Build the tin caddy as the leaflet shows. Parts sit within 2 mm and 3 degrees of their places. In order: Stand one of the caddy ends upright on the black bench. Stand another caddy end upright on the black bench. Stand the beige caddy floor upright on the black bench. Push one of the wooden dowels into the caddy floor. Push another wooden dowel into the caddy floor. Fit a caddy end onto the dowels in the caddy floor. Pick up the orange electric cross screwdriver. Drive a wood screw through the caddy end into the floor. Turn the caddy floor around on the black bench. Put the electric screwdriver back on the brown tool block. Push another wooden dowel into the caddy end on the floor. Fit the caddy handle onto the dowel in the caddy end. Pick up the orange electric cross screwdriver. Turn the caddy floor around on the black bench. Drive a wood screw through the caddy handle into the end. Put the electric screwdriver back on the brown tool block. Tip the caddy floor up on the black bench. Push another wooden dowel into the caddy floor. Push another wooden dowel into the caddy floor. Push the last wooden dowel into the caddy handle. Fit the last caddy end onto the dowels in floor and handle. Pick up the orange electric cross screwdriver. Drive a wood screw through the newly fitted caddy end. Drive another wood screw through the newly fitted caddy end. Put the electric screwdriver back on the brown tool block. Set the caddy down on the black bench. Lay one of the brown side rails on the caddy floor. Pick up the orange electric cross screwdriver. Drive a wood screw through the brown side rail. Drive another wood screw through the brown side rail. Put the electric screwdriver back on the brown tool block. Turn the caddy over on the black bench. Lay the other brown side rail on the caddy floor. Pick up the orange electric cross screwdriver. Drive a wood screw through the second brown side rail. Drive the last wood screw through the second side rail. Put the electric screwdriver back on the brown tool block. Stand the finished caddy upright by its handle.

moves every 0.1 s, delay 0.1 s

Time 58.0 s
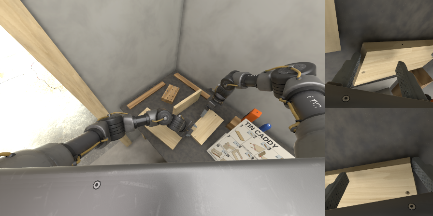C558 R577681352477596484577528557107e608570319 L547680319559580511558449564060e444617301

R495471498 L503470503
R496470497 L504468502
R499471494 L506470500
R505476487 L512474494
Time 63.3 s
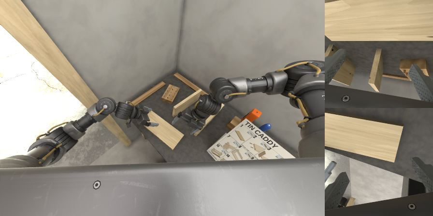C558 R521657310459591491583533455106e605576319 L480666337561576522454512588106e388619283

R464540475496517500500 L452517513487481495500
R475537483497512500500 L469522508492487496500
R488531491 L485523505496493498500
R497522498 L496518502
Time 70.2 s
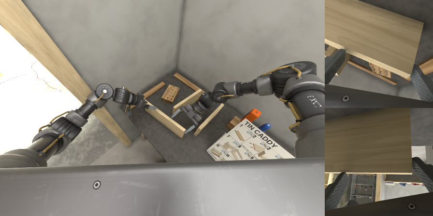C558 R522662321431562462562523425106e607571321 L479662359559576527434526571107e397615296

R499504501 L502505499
R501503499 L500504500
R504498497e513504492 L496502503
R507490495502501501460 L493498505
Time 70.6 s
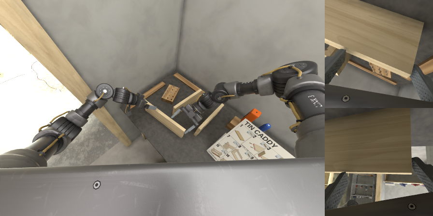C558 R523661321431562463562524425106e609571319 L479662358559576526435527571106e397615296

R508474495501503499460 L494483506
R509463499500507496460 L496475503
R515460506498516490462 L497474502
R522466514495525483500 L498481501
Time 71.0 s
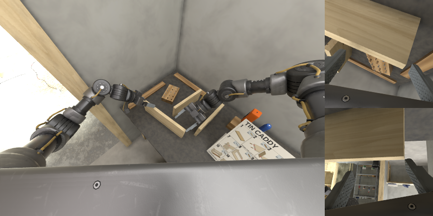C558 R526651319431565468557522421070e619563314 L477655360560576525435528570106e395611298

R519476524494531479500e515468493 L499490501
R509486530494533478500e496473506
R487493529494533478500
R467497524493534477500
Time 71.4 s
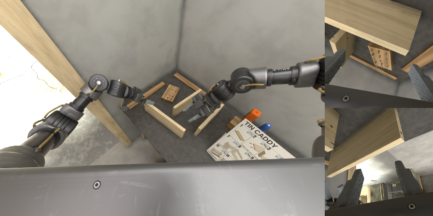C558 R532642329442581490522503403054e618552316 L476651361560576525435528570106e394610299

R454500518493534477500
R451502513494534477500e409483540 Le500501500
R451505510494534477500e398485533 Le500501500
R453510508494534477500e394492522
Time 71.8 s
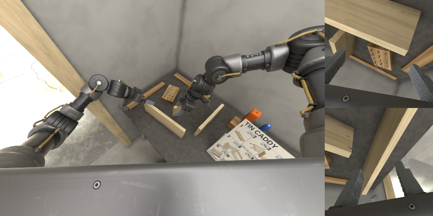C558 R515642336469595502475494403054e586546331 L477652360560576525435528570106e395610299

R461520507494532479500e403505510
R472529504495528481500e420518500
R485529501497519487500e447521497
R494523500499509494500
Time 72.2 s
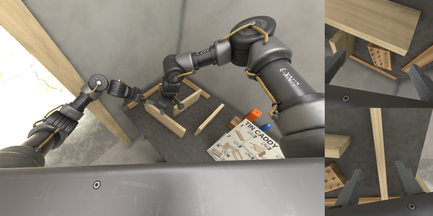C558 R501650339497600501438499422054e554551334 L477652361560576525435528570106e396610299

R500513500500503498500
R501505500
hold
hold
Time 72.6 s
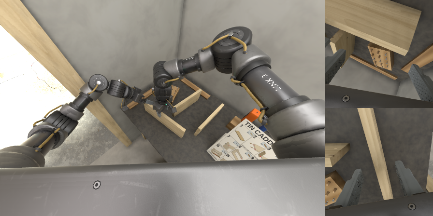C558 R500655339501600500434501425054e550553334 L476651361560576525435528570106e395610299

hold
hold
R501504500
R501509500
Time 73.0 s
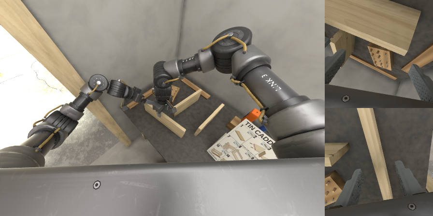C558 R500655339500600501434501425054e551554334 L477651361560576525435528570106e395610299

R500519501499500501500
R500528501
R500534500
R500537500
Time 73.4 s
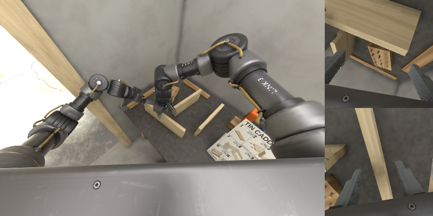C558 R500664339500600500434499425054e550562333 L477651361560576525435528570106e395610299

R500535500
R500531500e494520494
R500522499
R500513500
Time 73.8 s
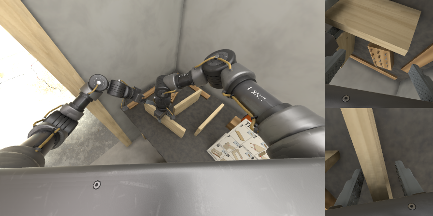C558 R500677339500600500434499425054e547570330 L477652361560576525435528570106e395610299

R500506500
hold
hold
R500500500500500500460
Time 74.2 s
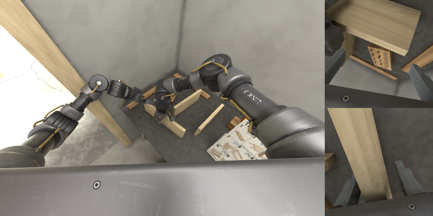C558 R500680339500600500434500425054e547572330 L477652361560576525435528570106e395610299

R500500500500500500460
R500500500500500500460
R500500499500500500460
R500500499500500500471
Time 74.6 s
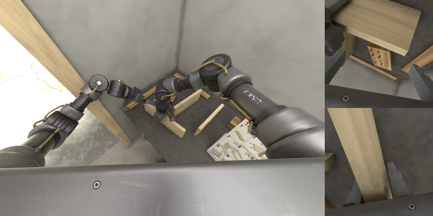C558 R500680339500600500434500425018e547572330 L477652361560576525435528570106e395610299

hold
hold
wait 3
R500494500 L490498497503494501500
R501486500 L478496494506487503500
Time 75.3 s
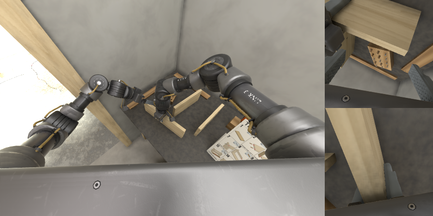C558 R500680339500600500434500425018e547572330 L476652361560576525434528570106e394611298

R502473502501500501500 L461493489511478505500
R504461502503500502500 L448490485515471506500
R509448504504499505500e530461510 L441489482517467507500e464514442
R514441505506499507500e538455509 L443488482516467507500
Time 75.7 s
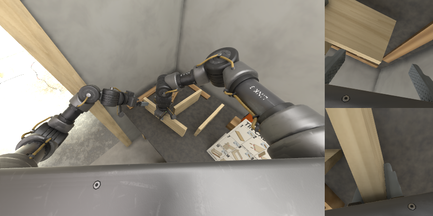C558 R502668340498600502434500425018e555561333 L460649356542573554414513549106e381616279

R517437507506499508500 L453489485513472506500
R518437508506500509500 L465492488509479505500e499520446
R517436509507500509500 L479496493505488503500e505514461
R516437508507499509500 Le504507480
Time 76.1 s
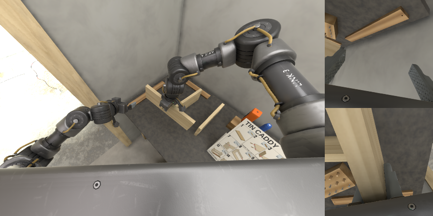C558 R508643343486598511434499424018e573543333 L443645351514565574402501518106e377622260

R516437507507499508500
R516437508506499508500e542461485
R516436508507499508500e543461481
R516436507507499509500e543463477
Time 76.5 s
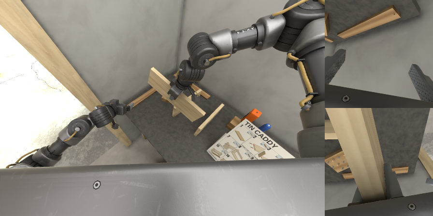C558 R514618345475595521436500423018e590527327 L442645351512564575401500516106e377622259

R517436507507499509500e542466474
R517438507506499508500
R513450505505500507500
R509464504504500505500
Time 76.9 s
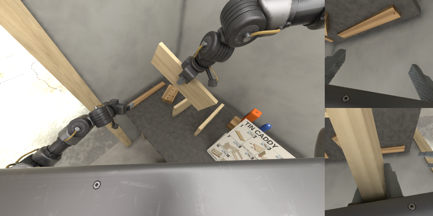C558 R521593348464589529437500423018e605516318 L441645351512564576401500516106e377622260

R504480503
hold
hold
R500500500
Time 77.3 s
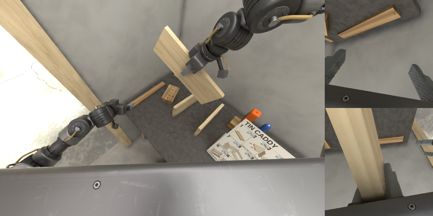C558 R523586349461587531437500423018e608514315 L442645351512564576401500516106e377622260

hold
hold
hold
B499500498
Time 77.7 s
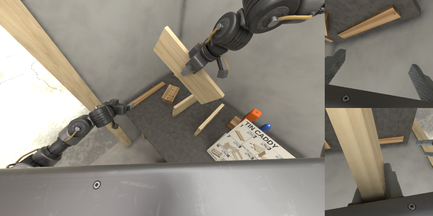C558 R523587349461587531437500423018e608514315 L442645351512564576401500516106e377622260

B497500489
B495500476
R502498498 B492500463
R503498498501500501500 L502499499 B489500452
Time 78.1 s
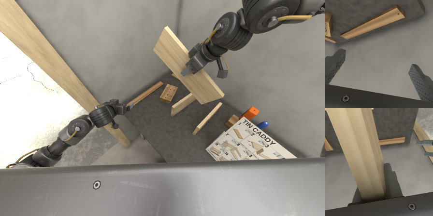C558 R523587349462587531437500423018e610514312 L442645351513564576401501516106e379622261

R503498498 L502499499 B487501443
L502499499 B486501435
B484501430
R500499499 B483501427
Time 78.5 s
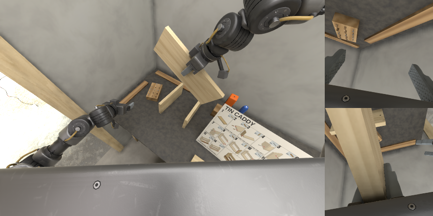C558 R523587349461586532437500423018e611514311 L442645351512564576401500516106e379623262

B482501424
B483501425
B484501427
B485501431
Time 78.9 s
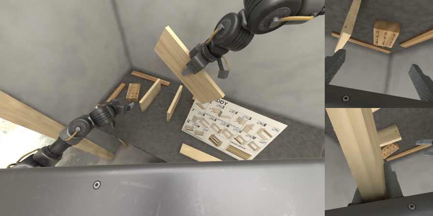C558 R523587349461586532437500423018e612515311 L442645351512564576401500516106e379623262

B486501439
B487501448
B490501457
B493500468
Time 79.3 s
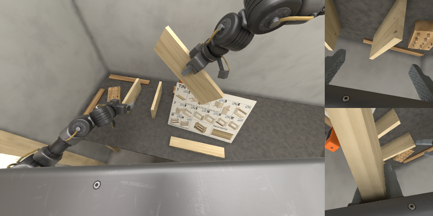C558 R523587349461586532437500423018e610515313 L442645351512564576401500516106e378623261

R498499501 L498500500 B496500480
B498500491
R497500501 L498501500 B501500488
B504500473
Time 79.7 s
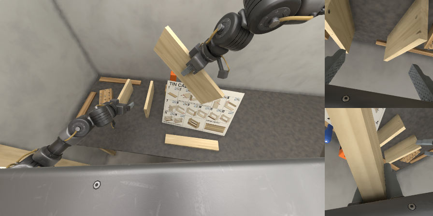C558 R523587349461586532437500423018e609514315 L441645351512564576401500516106e377622260

R502499499 L501500500 B507500455
R505499500 B509500445
B509500444
L502500501 B507500451
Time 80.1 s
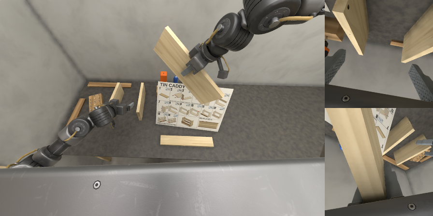C558 R523587349461586532437500423018e611515313 L442645351512564576401500516106e378622262

B505500465
L497499498 B502500485
R496498498 L496499497
hold
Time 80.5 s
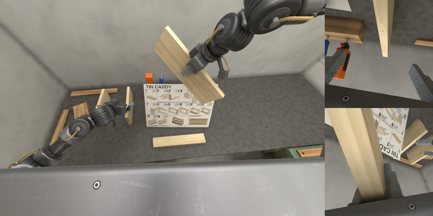C558 R523587349461586532437500423018e608514315 L441645351512564576401500516106e377622259

R499499500
hold
hold
L501500500
